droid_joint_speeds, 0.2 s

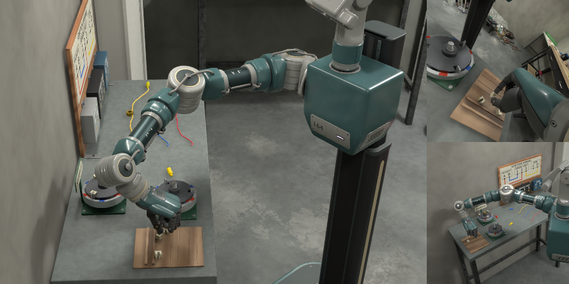R joints 95 16 -112 44 -39 98 60, 595 -76 56, 0 1 -100, -82 58 1, 3, tips 15 34 124, 16 59 125, 6 44 68, -10 40 60, -21 40 55. Torso joints 630. Base. Camera 1256 846 1063, -55 -62 -55, -75 66 1

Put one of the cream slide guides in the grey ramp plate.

[0.21, 0.17, -0.05, 0.60, -0.28, 0.36, -0.79, 1.00, 0.000, 0.000, 0.000, 0.000, 0.000, 0.000, 0.000, 0.000, -0.006, 0.000, -0.002, -0.006, 0.005, 0.003, -0.004, 0.001, 0.000, 0.000, 0.00]
